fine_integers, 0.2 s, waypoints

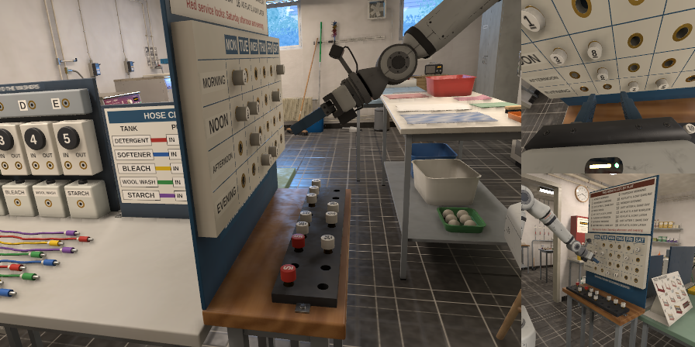R 615 163 1113, 84 22 -50, 19 -97 -11, 44. Camera 400 917 1249, 36 -89 -28, -93 -36 -7
61534,16271,111253,-25598,-1710,-14535,4432

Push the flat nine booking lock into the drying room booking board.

59934,15018,108241,-26930,-1758,-12304,4432
